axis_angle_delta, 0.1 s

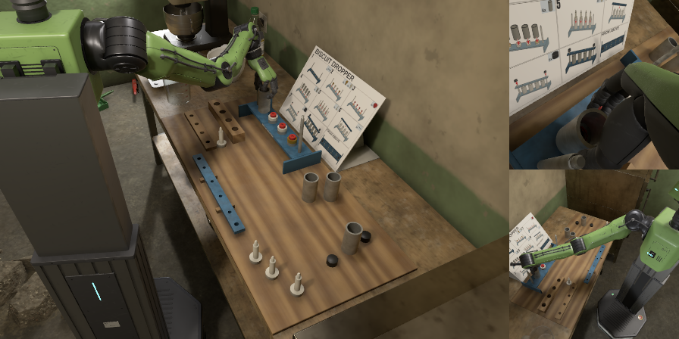R 495 -544 157, 14 9 -99, -72 -67 -16, 46, tips 14 16 124, 24 78 126, 6 77 124, -10 42 58. Base. Camera -852 -383 969, 74 -7 -66, -9 -100 0

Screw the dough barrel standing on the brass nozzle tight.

position: -0.1 -0.1 0.1; rotation: 0.01 0.15 0.99 25.8; gripper: 5.5; thumb: 0.1 -0.3 0.0; index: 0.0 0.3 0.0; middle: 0.0 0.5 0.1; ring: 0.0 -0.1 0.4
base: 0.0 0.0 0.0
